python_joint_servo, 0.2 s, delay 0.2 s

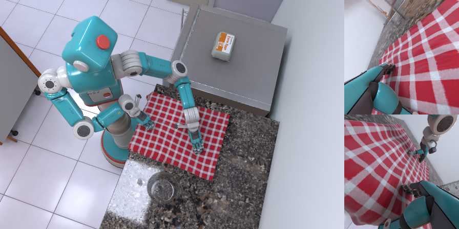R joints 49 -7 -97 105 15 -85 65, 182 157 921, -1 -2 -100, 72 69 -2, 63, tips 10 -7 81, 14 68 83, 2 70 82, -8 70 80, -18 69 67. L joints -1 56 0 93 52 -51 6, 331 339 908, 0 0 -100, -100 -4 0, 63, tips 10 25 70, 13 -87 70, 2 -89 71, -8 -88 68, -20 -83 54. Torso joints 441. Camera 614 129 2122, -34 12 -93, 27 96 3
right.servo_j([0.860, -0.121, -1.685, 1.831, 0.261, -1.488, 1.139])
right.gripper.move(0.063)
right.move_thumb(0.010, -0.007, 0.081)
right.move_index(0.014, 0.068, 0.083)
right.move_middle(0.002, 0.070, 0.082)
right.move_ring(-0.008, 0.070, 0.080)
right.move_little(-0.018, 0.069, 0.067)
left.servo_j([-0.023, 0.977, 0.005, 1.629, 0.905, -0.890, 0.108])
left.gripper.move(0.063)
left.move_thumb(0.010, 0.025, 0.070)
left.move_index(0.013, -0.087, 0.070)
left.move_middle(0.002, -0.089, 0.071)
left.move_ring(-0.008, -0.088, 0.068)
left.move_little(-0.020, -0.083, 0.054)
torso.move(0.441)

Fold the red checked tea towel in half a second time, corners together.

right.servo_j([0.772, -0.183, -1.718, 1.836, 0.161, -1.657, 1.288])
right.move_index(0.014, 0.070, 0.081)
right.move_middle(0.003, 0.064, 0.085)
right.move_little(-0.018, 0.069, 0.068)
left.servo_j([0.136, 0.948, -0.147, 1.596, 1.009, -0.917, -0.110])
left.move_middle(0.004, -0.085, 0.074)
